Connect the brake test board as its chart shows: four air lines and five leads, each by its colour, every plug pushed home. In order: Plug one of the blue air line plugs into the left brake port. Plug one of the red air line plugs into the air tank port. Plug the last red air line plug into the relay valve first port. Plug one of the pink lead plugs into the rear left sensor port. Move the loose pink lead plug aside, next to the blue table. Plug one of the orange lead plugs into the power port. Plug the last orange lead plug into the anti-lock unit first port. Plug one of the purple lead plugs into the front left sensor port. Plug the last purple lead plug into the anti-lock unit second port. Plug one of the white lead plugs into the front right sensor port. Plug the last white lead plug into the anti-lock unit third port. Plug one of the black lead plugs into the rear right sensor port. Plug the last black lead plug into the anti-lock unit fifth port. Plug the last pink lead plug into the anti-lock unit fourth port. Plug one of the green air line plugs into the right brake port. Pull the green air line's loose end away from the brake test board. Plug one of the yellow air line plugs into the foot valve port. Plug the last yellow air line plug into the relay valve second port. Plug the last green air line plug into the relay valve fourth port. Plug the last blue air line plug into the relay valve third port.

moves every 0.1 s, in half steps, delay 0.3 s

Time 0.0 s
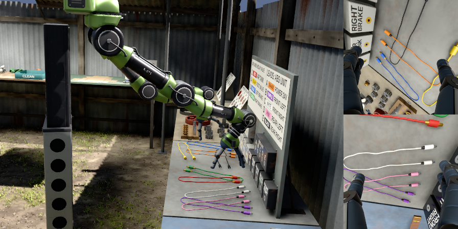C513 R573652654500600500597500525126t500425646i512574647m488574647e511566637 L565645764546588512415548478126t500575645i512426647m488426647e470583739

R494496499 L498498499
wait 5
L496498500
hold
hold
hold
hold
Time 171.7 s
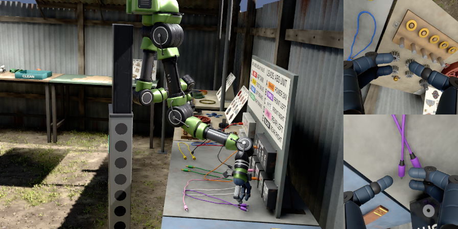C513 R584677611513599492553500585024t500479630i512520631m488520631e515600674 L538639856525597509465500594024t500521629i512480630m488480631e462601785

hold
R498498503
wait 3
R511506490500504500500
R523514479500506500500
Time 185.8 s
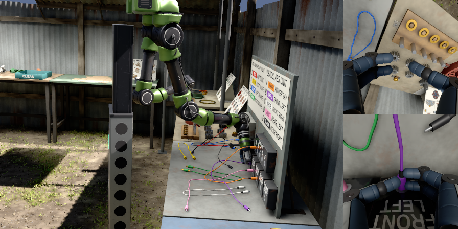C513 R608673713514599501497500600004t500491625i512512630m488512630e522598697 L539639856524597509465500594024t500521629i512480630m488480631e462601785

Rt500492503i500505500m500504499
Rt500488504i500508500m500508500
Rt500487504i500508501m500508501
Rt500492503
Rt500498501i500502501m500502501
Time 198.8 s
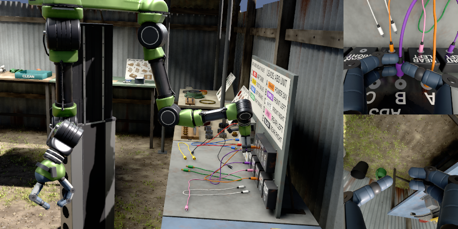C513 R414639513514596478583500555025t500479630i512520631m488520631e394601616 L597641671515599498514500599004t500509625i512489630m488488630e502600671

hold
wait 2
L497498498
hold
hold
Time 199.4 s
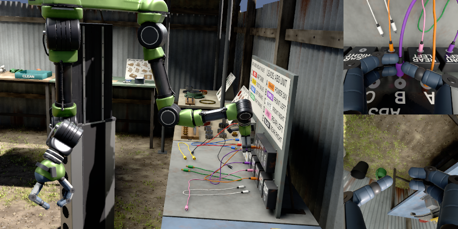C513 R414639513515596478583500555025t500479630i512520631m488520631e394601616 L597641671516599498514500599004t500509625i512489630m488488630e503600671

hold
L508500503501498503500
L518502502500496507500
L524500503
L523500500
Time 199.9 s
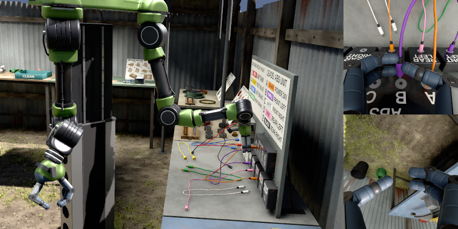C513 R413639513515596478583500555025t500479630i512520631m488520631e394601616 L597641671516599498514500599004t500509625i512489630m488488630e502600671

L521498501
L519498500
L516496501
L516496501
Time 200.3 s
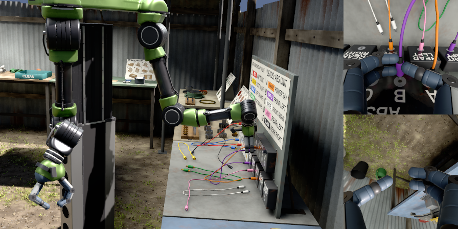C513 R414639513515596478583500555025t500479630i512520631m488520631e394601616 L601641671512599498512500599004t500509625i512489630m488488630e508598670

L519496500
L522496499
L523498500
L526496500
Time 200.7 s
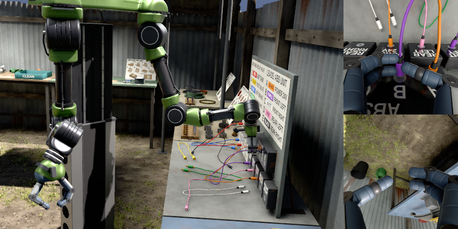C513 R413639513515596478583500555025t500479630i512520631m488520631e394601616 L604641671512599498512500599004t500509625i512489631m488488630e511597670

L523494500
hold
L516498501501500498500
L514500500
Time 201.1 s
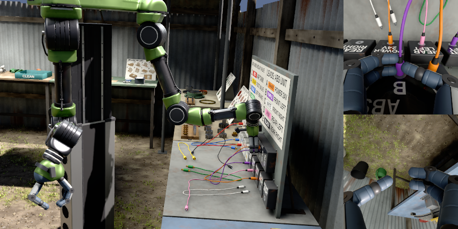C513 R413639513515596478583500555025t500479630i512520631m488520631e394601616 L606641671512599498512500599004t500509625i512489631m488488631e513596670

L509500501
L502500501
L497500501
L493500500
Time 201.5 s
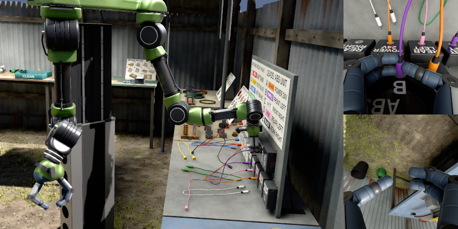C513 R413639513515596478583500555025t500479630i512520631m488520631e394601616 L606641671512599499512500599004t500509625i512489631m488488631e514596670

hold
hold
hold
Lt500486491i500514491
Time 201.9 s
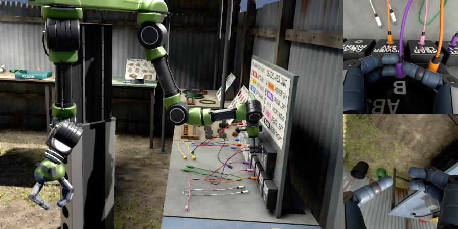C513 R414639513515596478583500555025t500479630i512520631m488520631e394601616 L606641671513599499512499599004t500509625i512489630m488488631e513596670

Lt500492495i500509494m500510494
Lt500503501i500499498m500500498
Lt500511504i500492500m500493500
Lt500512504i500491500m500492500
Lt500512504i500492501m500492501
Lt500505501i500496500m500496500
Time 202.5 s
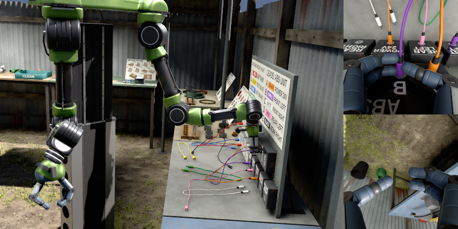C513 R414639513515596478583500555025t500479630i512520631m488520631e394601616 L606641671512599499512500599005t500510626i512488630m488488630e512596670

Lt500501500i500499500m500499500
L494494501
L473480502t500499500
L447464502500498500500t500499500
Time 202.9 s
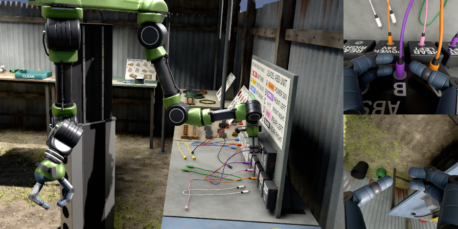C513 R413639513515596478583500555025t500479630i512520631m488520631e394601616 L605641671512599499512500599026t500523630i512480630m488480631e512596670

L405458505500492500500
L377462501498486499500
L368490474498482499500
L383522442499478497500
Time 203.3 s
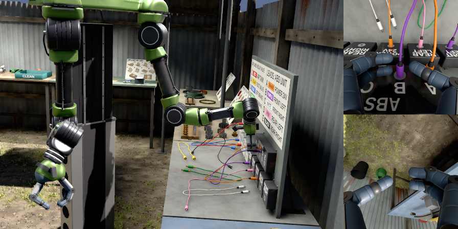C513 R414639513514596478583500555025t500479630i512520631m488520631e394601616 L600638671512599499512499599025t500522630i512480630m488480631e509598670

L432560413501478498500
L483588402500478500500
L532612418500478500500
L561626446498478499500
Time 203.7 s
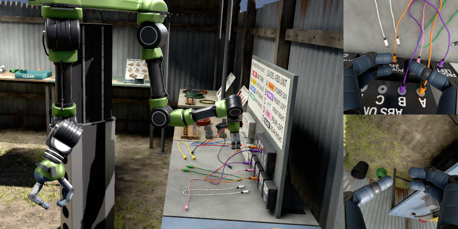C513 R413639513515596478583500555025t500479630i512520631m488520631e394601616 L580637666514599500501500600025t500521630i512480630m488480631e493602672

L572632474499478497500
L570630489499480497500
L550612498499484497500
L529588499
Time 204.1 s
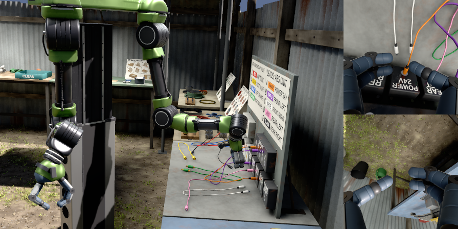C513 R414639513515596478583500555025t500479630i512520631m488520631e394601616 L585656653514599503488499599025t500521630i512480630m488480631e498600668

L511554502
L502524501498498499500
hold
L497500501
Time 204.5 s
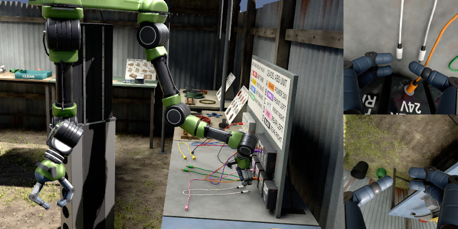C513 R414639513515596478583500555025t500479630i512520631m488520631e394601616 L594675652515599504479499598025t500521630i512480630m488480631e511596663

hold
hold
L500518500500504500500
L502538501498506499500
L503552499
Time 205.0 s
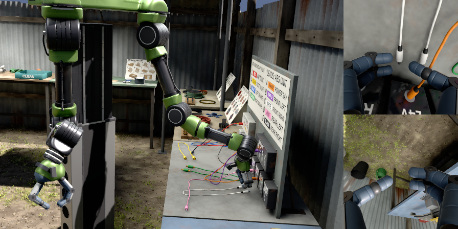C513 R413639513515596478583500555025t500479630i512520631m488520631e394601616 L594677652515599503478500598025t500521630i512480630m488480631e512596663

L503552499
L501536498501502498500
hold
L499504502
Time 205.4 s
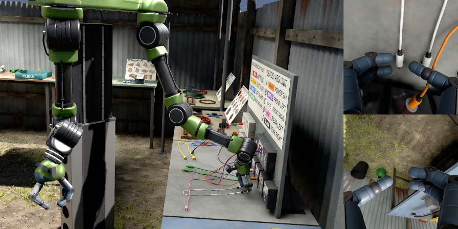C513 R413639513515596478583500555025t500479630i512520631m488520631e394601616 L594682652515599503481500598025t500521630i512480630m488480631e514595662

hold
hold
Li500500501
Lt500495500i500504500m500505500
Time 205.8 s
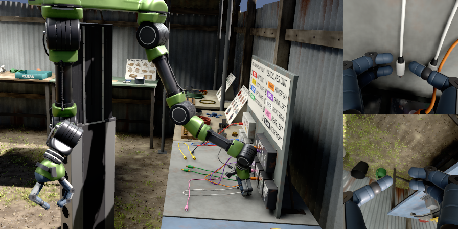C513 R413639513515596478583500555025t500479630i512520631m488520631e394601616 L595687651516599503482500598024t500521629i512480630m488480631e517593661

hold
Li500505500m500505500
Lt500496500i500504500m500505500
Lt500496501i500504501m500505500
Lt500496501i500504501m500505500
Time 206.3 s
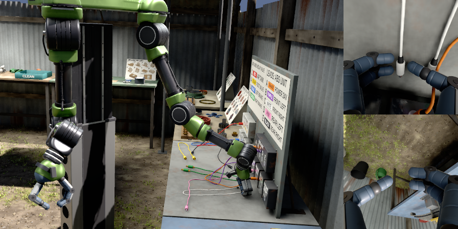C513 R413639513515596478583500555025t500479630i512520631m488520631e394601616 L595687651516599503482500598018t500518629i512482630m488483631e517593661

Lt500496501i500504501m500505500
Lt500501500i500505500m500499500
Lt500492495i500505497m500506496
Lt500485490i500511494m500512493
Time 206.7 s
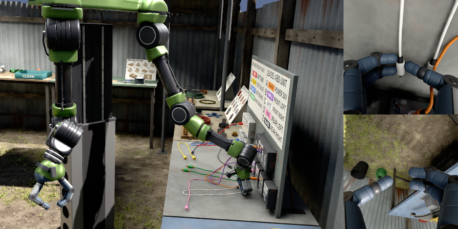C513 R413639513515596478583500555025t500479630i512520631m488520631e394601616 L595686652516599503482500598010t500514630i512487630m488488631e517593661

Lt500480485i500514491m500516490
Lm500516491
L497486501495500492500t500483488
L494460501490500478500
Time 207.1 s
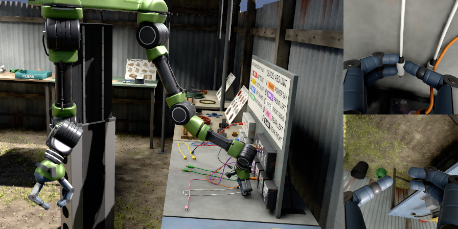C513 R413639513515596478583500555025t500479630i512520631m488520631e394601616 L595687651516599503482500598006t500512629i512489630m488489630e517593661

L490426501485500463500
L482394503484502457500
L476372501482504456500
L471360501484504457500
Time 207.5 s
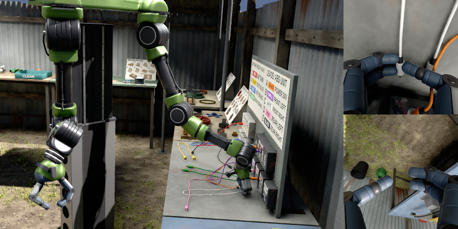C513 R414639513514596478583500555025t500479630i512520631m488520631e394601616 L595685651520598501482503598004t500510627i512489630m488489631e513596663

L469356500485504460500
L469352500485504463500
L467348496485506463500
L463344491486508465500
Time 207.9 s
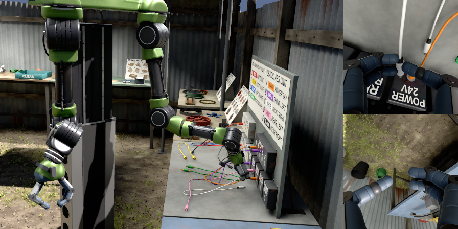C513 R413639513515596478583500555025t500479630i512520631m488520631e394601616 L592665651544590491485517598004t500510627i512489630m488489631e491602671

L465374469489514472500
L470428434495522485500
L481498408502526501500
L495562398509526515500
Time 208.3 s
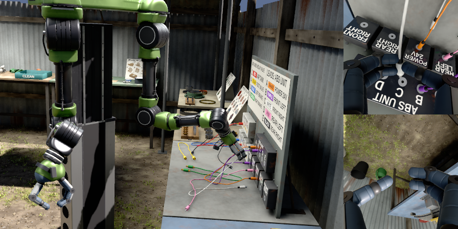C513 R414639513514596478583500555025t500479630i512520631m488520631e394601616 L587640650561577482493527596004t500510626i512489630m488489631e476603677

L506604403515524526500
L513624411520522532500
L515624420522518533500
L518618426522516533500
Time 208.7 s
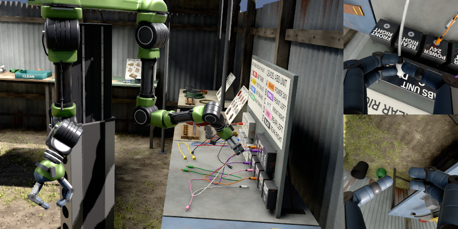C513 R413639513515596478583500555025t500479630i512520631m488520631e394601616 L583635637561575474507528596004t500510626i512489630m488489631e476603678

L522608431524512534500
L530598436527510536500
L538580446527506536500
L548558464527502536500
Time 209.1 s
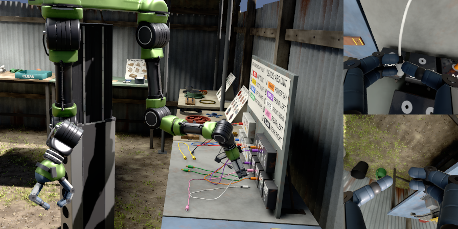C513 R414639513514596478583500555025t500479630i512520631m488520631e394601616 L586656622543588479513517598004t500510626i512489630m488489631e490602668

L542532481520498529500
L525512494513498517500
hold
hold
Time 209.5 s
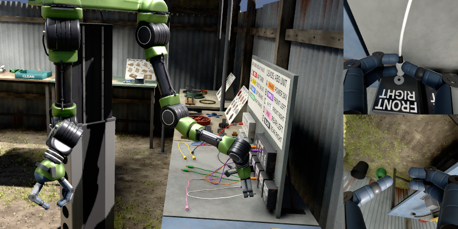C513 R413639513515596478583500555025t500479630i512520631m488520631e394601616 L592672613523597492516504599004t500510626i512489630m488489631e510594651

hold
hold
hold
hold
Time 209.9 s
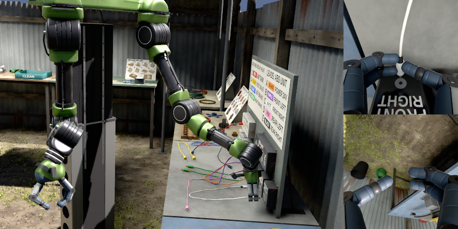C513 R414639513515596478583500555025t500479630i512520631m488520631e394601616 L595674612516599498514500599004t500510626i512489630m488489631e519588645

hold
L499498502
hold
hold
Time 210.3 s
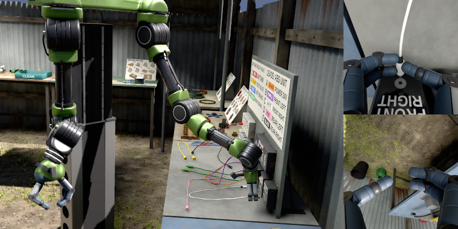C513 R413639513515596478583500555025t500479630i512520631m488520631e394601616 L595673612516599498515500599004t500510626i512489630m488489631e519588645

hold
L506498501
L516498501499498502500
L521498501
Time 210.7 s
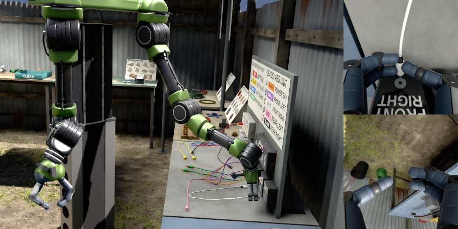C513 R413639513515596478583500555025t500479630i512520631m488520631e394601616 L595673612516599498514500599004t500510626i512489630m488489631e519588645

L521498501
L519498500
L519496500
L517496499
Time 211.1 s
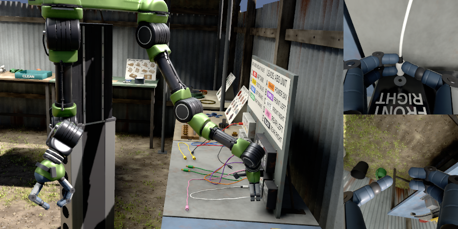C513 R413639513515596478583500555025t500479630i512520631m488520631e394601616 L598673612515599498514500599004t500510626i512489630m488489631e522586644

L516496501
L518496502
L522496502
L525496501
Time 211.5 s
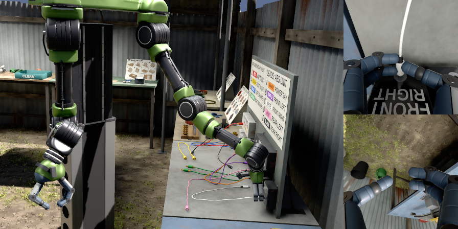C513 R413639513515596478583500555025t500479630i512520631m488520631e394601616 L601673612515599498514500599004t500510626i512489630m488489631e526583642

L526494500
L523494500
L519492500
L517496499
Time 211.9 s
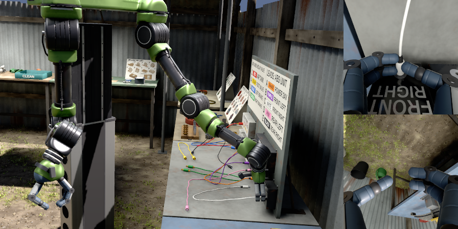C513 R413639513515596478583500555025t500479630i512520631m488520631e394601616 L603673612515599498514500599004t500509626i512489630m488488631e529580640

L517498499
L512500500
L504498500
L499498502
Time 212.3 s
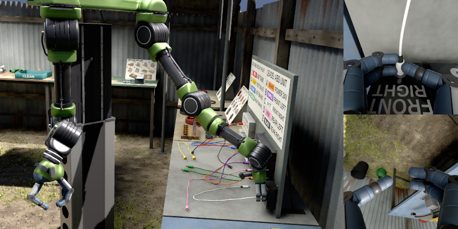C513 R413639513515596478583500555025t500479630i512520631m488520631e394601616 L603673612514599498514500599004t500509626i512489631m488488631e531578639

L494498501
hold
hold
hold
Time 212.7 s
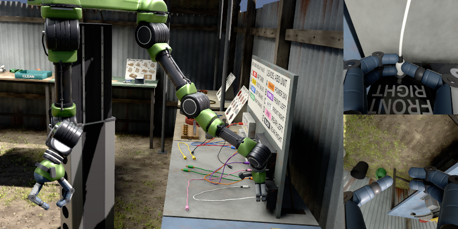C513 R413639513515596478583500555025t500479630i512520631m488520631e394601616 L603673612515599498514500599004t500509626i512489631m488488631e530579640

hold
hold
hold
hold
